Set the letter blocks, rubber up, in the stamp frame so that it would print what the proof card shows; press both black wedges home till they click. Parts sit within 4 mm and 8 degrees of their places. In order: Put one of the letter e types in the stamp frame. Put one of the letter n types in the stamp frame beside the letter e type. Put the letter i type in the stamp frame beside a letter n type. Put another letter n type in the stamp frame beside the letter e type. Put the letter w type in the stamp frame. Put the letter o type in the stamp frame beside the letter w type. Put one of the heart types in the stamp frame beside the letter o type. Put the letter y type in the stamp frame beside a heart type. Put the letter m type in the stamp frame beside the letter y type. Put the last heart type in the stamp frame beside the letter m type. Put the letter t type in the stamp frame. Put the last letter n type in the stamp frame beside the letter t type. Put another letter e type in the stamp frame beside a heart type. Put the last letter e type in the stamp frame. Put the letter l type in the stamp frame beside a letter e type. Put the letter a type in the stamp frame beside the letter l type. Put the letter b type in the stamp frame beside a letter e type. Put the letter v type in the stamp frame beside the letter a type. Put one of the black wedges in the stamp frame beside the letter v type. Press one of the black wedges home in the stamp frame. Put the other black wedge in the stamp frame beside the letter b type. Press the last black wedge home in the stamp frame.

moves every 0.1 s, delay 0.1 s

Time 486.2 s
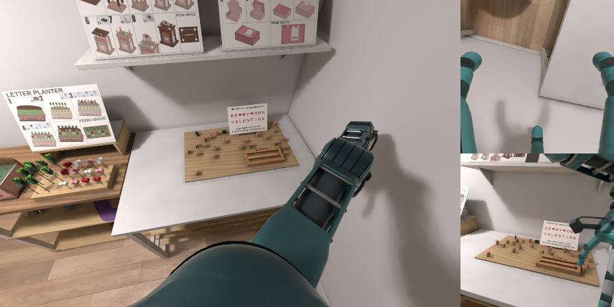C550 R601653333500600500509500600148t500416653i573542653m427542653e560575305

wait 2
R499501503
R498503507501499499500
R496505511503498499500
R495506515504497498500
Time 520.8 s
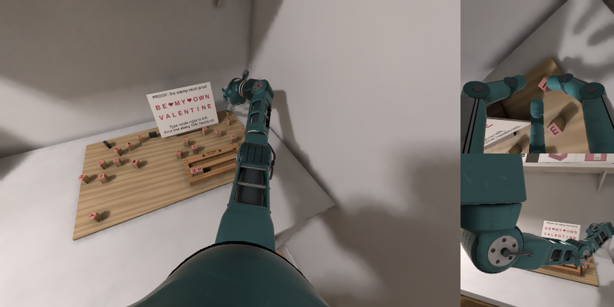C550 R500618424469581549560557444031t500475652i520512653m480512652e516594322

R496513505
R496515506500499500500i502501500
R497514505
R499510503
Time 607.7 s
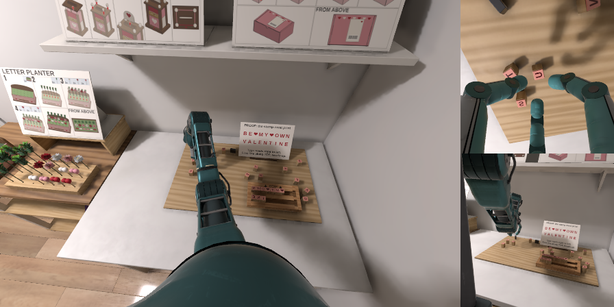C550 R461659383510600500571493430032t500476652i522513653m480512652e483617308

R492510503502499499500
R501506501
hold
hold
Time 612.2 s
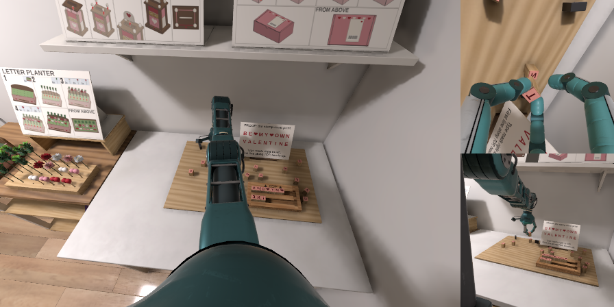C550 R492657396498591540500460591025t500482652i522513653m483510653e497594323

R524501493495454486500
R525500489493455486500
R526499483490456487500
R528499478488458488500
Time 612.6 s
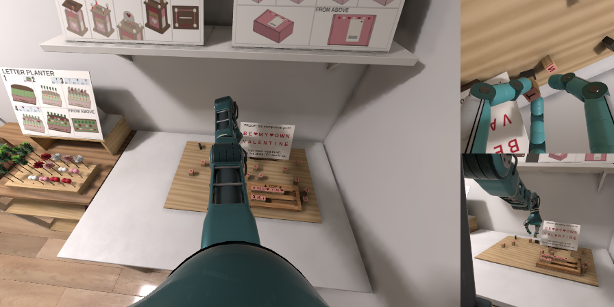C550 R503658392491595529435473571025t500482651i522513653m483510653e499599322

R530498474487461489500
R532499469487463491500
R533498465489468493500
R533497462491472495500
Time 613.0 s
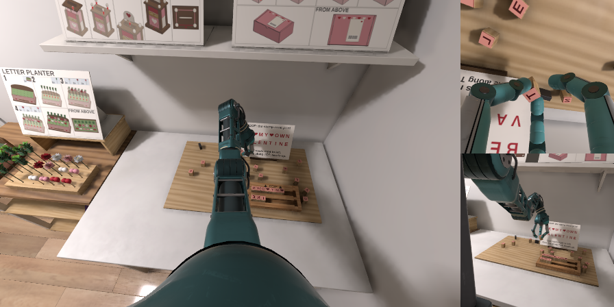C550 R516657380495600506404494526025t500482651i522513653m483510653e502612314

R531496460493476497500
R530495458496479499500
R530495455499481500500
R530495452500482501500
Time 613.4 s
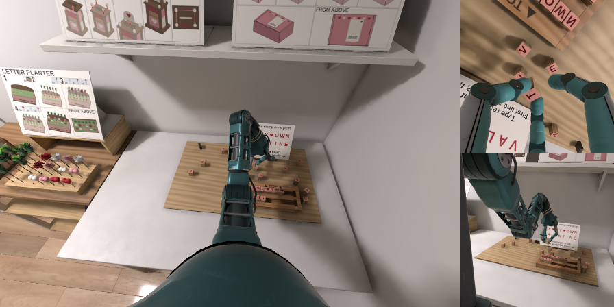C550 R531655359498600498401498489025t500482651i522513653m483510653e508628301

R530495449501483502500
R530496446502484502500
R528502445503486503500
R524510448502489504500
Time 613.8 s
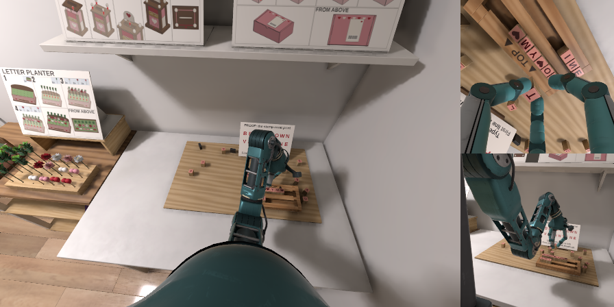C550 R544654336495600501406496466025t500482651i522513653m483510653e515640283

R513520465501493503500
R502526484
R497522496
R498514500
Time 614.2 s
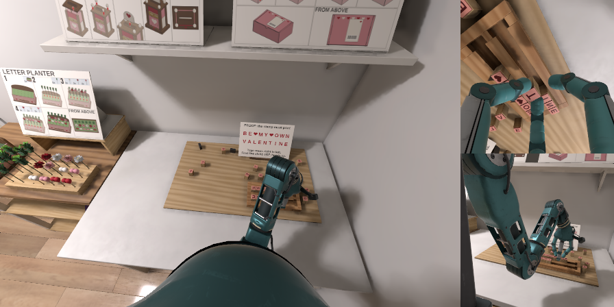C550 R547662327492600502409493460025t500482651i522513653m483510653e514645271

R499506501
hold
R500500500
hold
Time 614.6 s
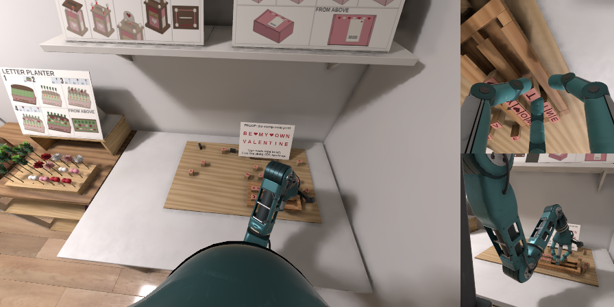C550 R547664327492600501409494460025t500482651i522513653m483510653e514646271

hold
R499502500500499500500
R498503501501498499500
R498503500
R499503500500499500500
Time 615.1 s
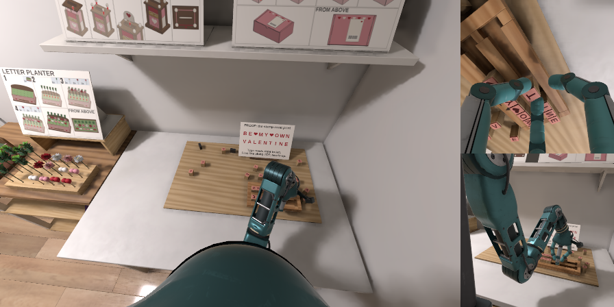C550 R546665327493600502409495458025t500482651i522513653m483510653e513646269

R500503500499500500500
R501502500498500500500
R500502501495500501500
R500504502492500501500
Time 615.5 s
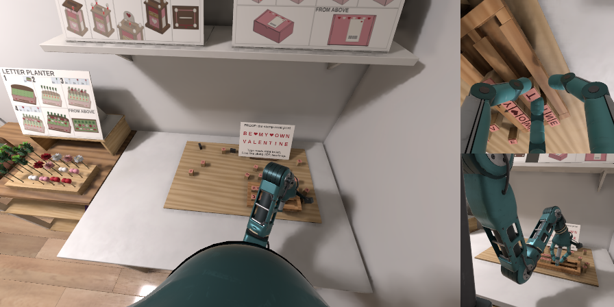C550 R546667327493600500409493458025t500482651i522513653m483510653e513646271

R500505503493500501500
R500504503495500500500
R499502501497500500500
hold
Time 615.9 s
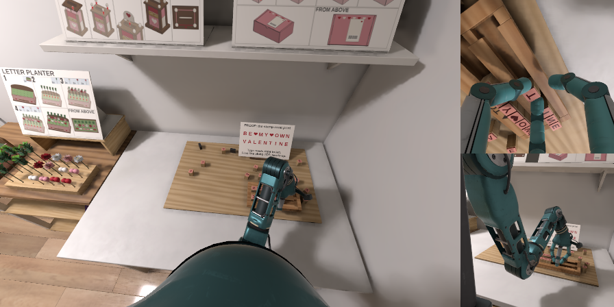C550 R546668327492599490409489459025t500482651i522513653m483510653e514644274

R500500500
hold
hold
hold
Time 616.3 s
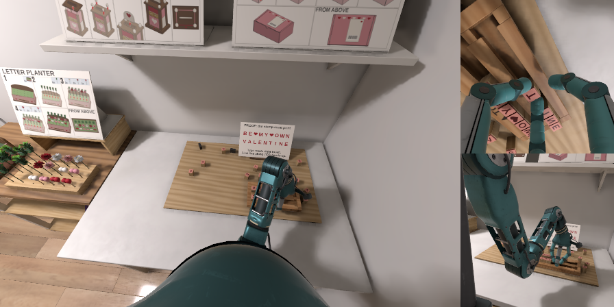C550 R546668327492599490409488459025t500482651i522513653m483510653e514644274

Rt500495500m497502500
Rt500496499
Rt500496499
Rt500497500m497502500
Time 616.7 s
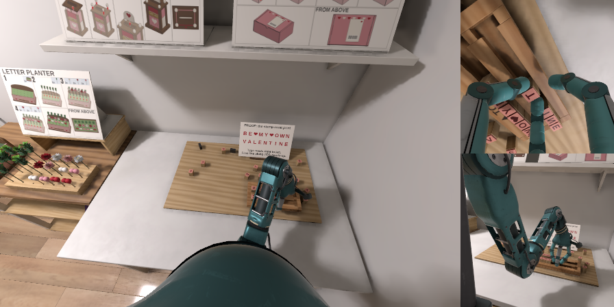C550 R546668328492599490409488459030t500478651i522513653m481511653e514644274

Rt500499501m498501500
hold
Rt500500501m500500499
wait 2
R500492500
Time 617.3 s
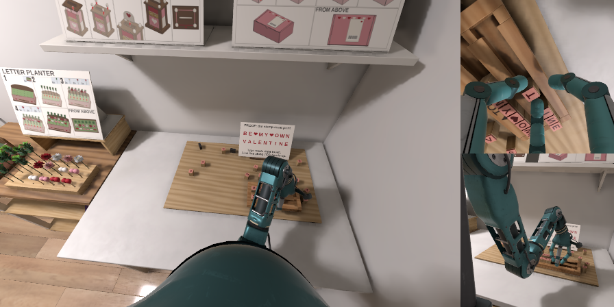C550 R546668327492599490409488459032t500476652i522513653m480512652e514644274

R498485503500499500500
R489482517502491499500
R479483532503482499500
R473487542504477498500
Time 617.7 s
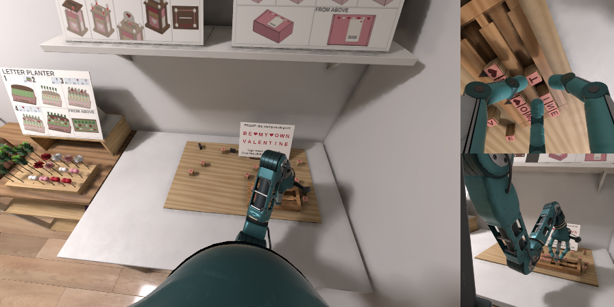C550 R540661337495600492418491443032t500476652i522513653m480512652e514642280

R470491546504476498500
R469495546505477499500
R469499546505478499500
R472503541505480499500
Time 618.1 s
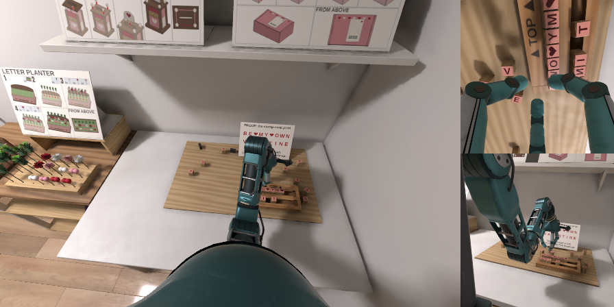C550 R529659354499600496439496421032t500476652i522513653m480512652e509637289

R476506535505484499500
R486508521503491500500
R495509507
hold
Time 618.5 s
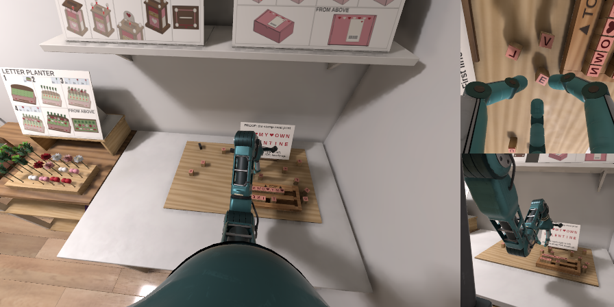C550 R522662364500600499451499413032t500476652i522513653m480512652e507636291

R501502499
hold
hold
R500509500t500498500m498501500
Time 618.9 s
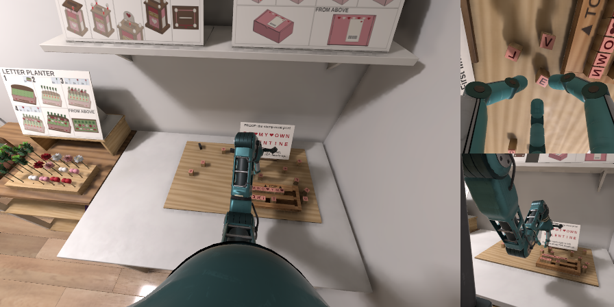C550 R522663364500600500451500413032t500476652i522513653m480512652e507636291

R500517499
R500519499500499500500
R500515500
R500512500
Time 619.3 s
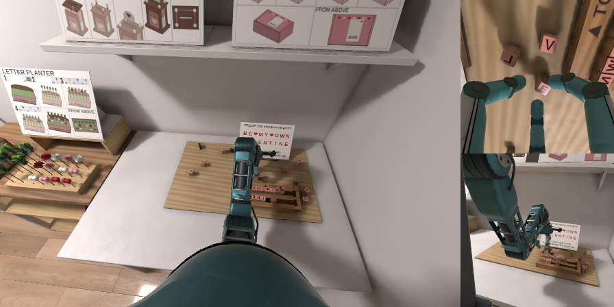C550 R522670364500600500452500412034t500474652i522513653m478513652e507638288

R500507500
R500503500
hold
hold
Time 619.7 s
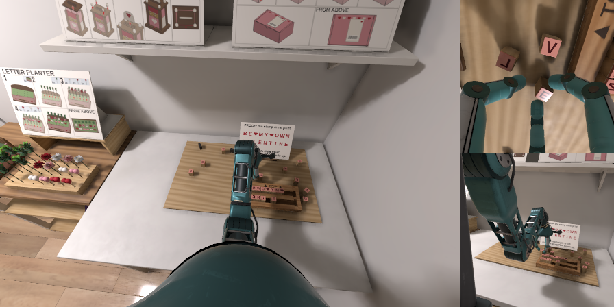C550 R522672364500600500452500412034t500474652i522513653m478513652e507638288

hold
Ri497498501m503498501
hold
Ri497498500
Ri495497499m504498499
Rm504498499
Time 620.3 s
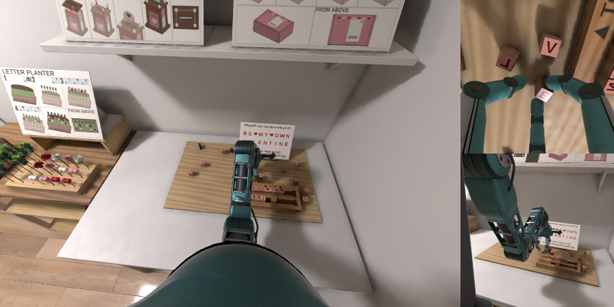C550 R522672364500600500452500412028t500474652i518510653m482511653e507638288

hold
Rm503498500
Ri496498499m504498500
Ri495497499
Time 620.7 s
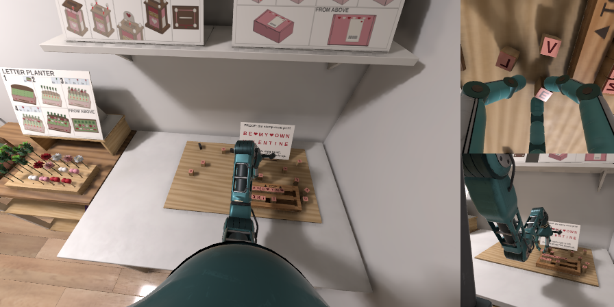C550 R522672364500600500452500412026t500475652i517510653m483510653e507638288

Ri494497498m505497499
Rm506497498
hold
R500499500
R500492500
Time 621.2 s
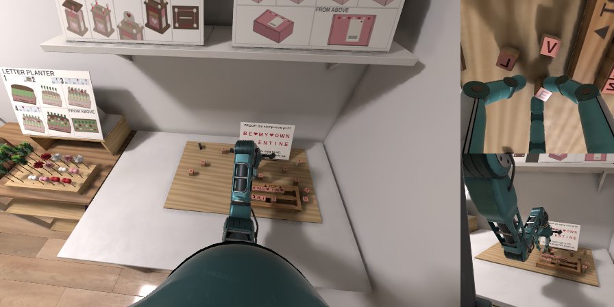C550 R522671364500600500452500412025t500475652i516509653m483510654e507638288

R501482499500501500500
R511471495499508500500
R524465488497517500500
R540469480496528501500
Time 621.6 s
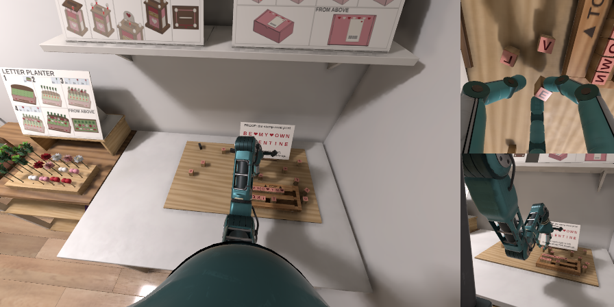C550 R525662362500600499445499417025t500475652i516509653m483510654e509635291

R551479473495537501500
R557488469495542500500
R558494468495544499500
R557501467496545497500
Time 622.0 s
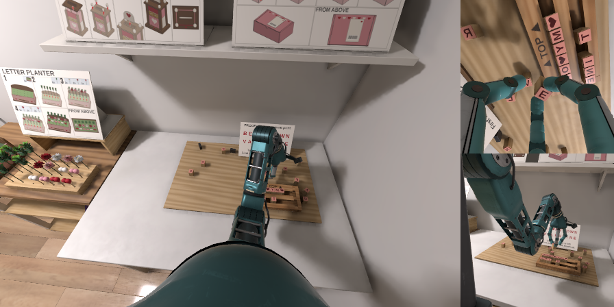C550 R550654349496600494406494466025t500475652i516509653m483510654e518632294

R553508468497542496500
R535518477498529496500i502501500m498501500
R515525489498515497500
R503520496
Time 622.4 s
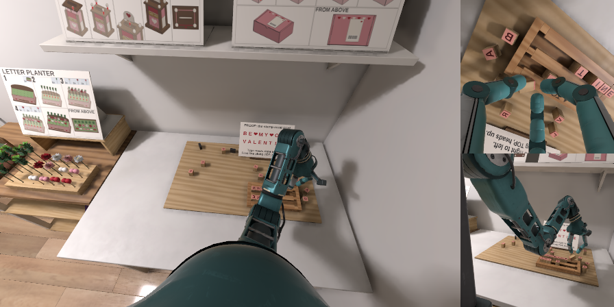C550 R565660339497600492400498510022t500475652i514508652m486508652e524632292

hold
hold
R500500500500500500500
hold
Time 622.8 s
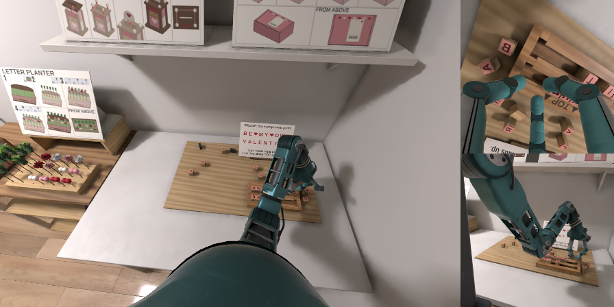C550 R565662339498600492401499510024t500475652i515509652m484509653e524632291

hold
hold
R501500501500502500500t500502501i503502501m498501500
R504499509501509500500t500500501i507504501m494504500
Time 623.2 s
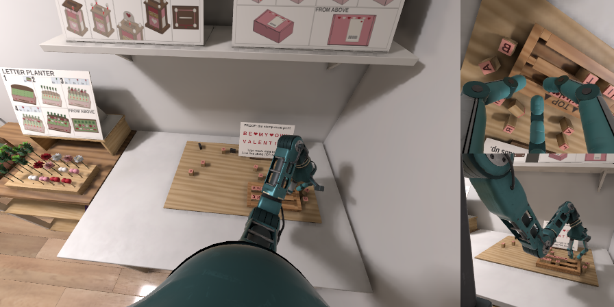C550 R565662339498600492401499511024t500475652i515509652m484509653e524632291

R508498519502518500500i506504500
R512497528504526499500t500499500
R513498533505531498500
R513498534506533498500
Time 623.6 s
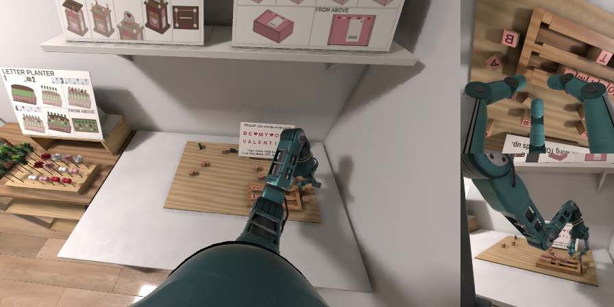C550 R569662348497600497408498540033t500475653i521512652m479512653e529621302

R512498533508534498500
R511498531512537498500
R510498529515541499500
R509498526517544501500
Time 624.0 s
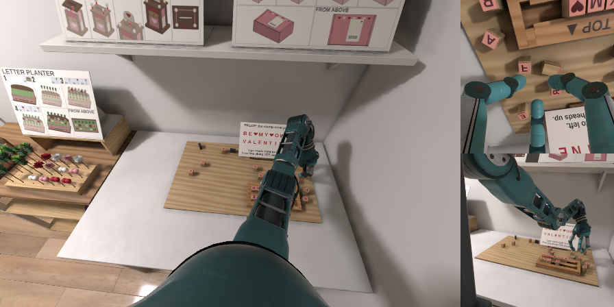C550 R574661363501599512441491580034t500475653i522513652m478513653e535604311

R507498522517546502500
R505499518517547504500
R503499515515548506500
R502498510513549508500
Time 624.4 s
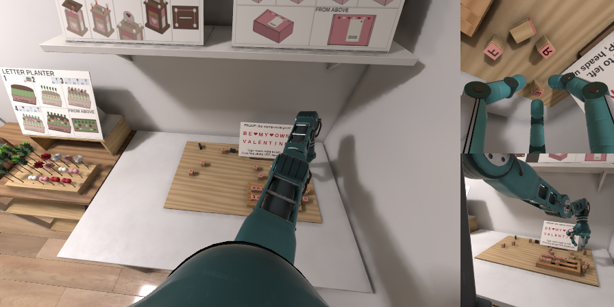C550 R577661372513594531505468595034t500474653i522513652m478513653e540596313

R499498506510549510500
R496499501506548513500
R493497497503548515500
R491497493499548516500
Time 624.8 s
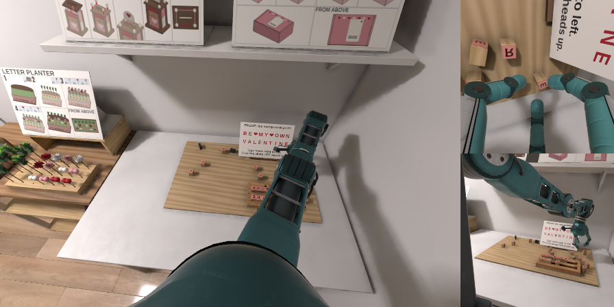C550 R576660374521593530571464561034t500475653i522513652m478513653e543596311

R488498489496547516500
R486499486494546514500
R484504484492545512500
R483510483491543506500
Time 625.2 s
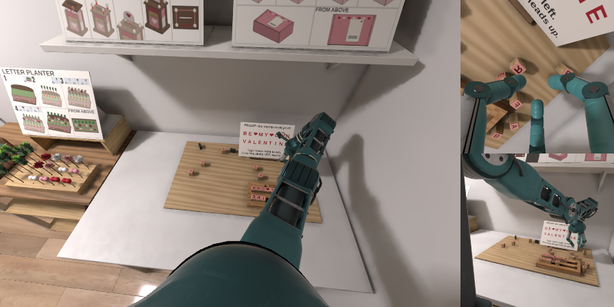C550 R571659369515598510599485501034t500474653i522513652m478513653e543603307

R484515483491539501500
R486516486494528498500
R492512491497517497500
R497506496499508498500
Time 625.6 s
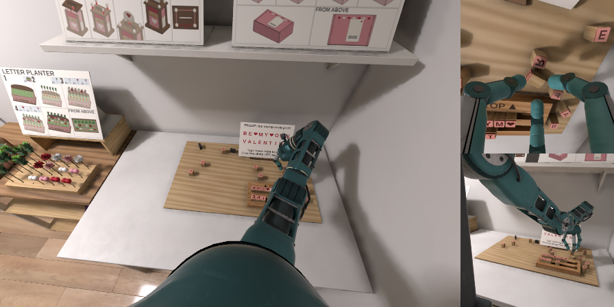C550 R565665362514599493588484455034t500475653i522513652m478513653e538615302

R499502499
hold
R500500500500500500500
R500501500
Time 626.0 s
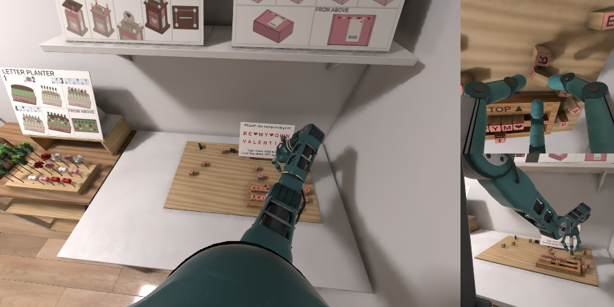C550 R564666362515599492585483451034t500475653i522513652m478513653e537616302

R501508499
R501515499501499500500
R501517499
R500515500501499500500
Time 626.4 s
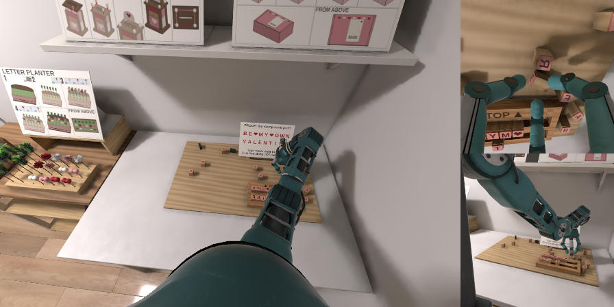C550 R564671362515599493586483452034t500475653i522513652m478513653e537617301

R500511499
R500507500
R500504500
hold
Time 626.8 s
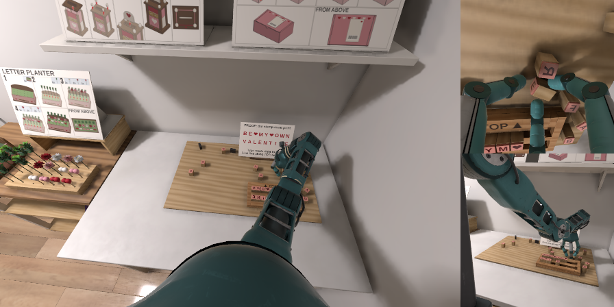C550 R564675361515599493586484452034t500475653i522513652m478513653e537618301

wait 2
Ri497498501m503498501
hold
Rm504498500
Ri496497500m505497499
